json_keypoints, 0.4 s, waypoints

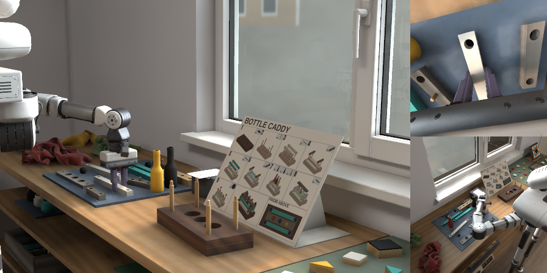R 582 63 23, -1 0 -100, -100 -2 1, 22. Base. Camera -245 -1674 538, 55 82 -18, 83 -56 0
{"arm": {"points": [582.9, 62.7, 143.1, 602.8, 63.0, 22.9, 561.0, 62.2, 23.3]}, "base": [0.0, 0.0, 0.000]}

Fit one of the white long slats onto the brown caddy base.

{"arm": {"points": [583.6, 55.6, 169.2, 592.6, 56.3, 49.1, 572.6, 56.0, 49.3]}, "base": [-0.5, 0.1, 0.000]}
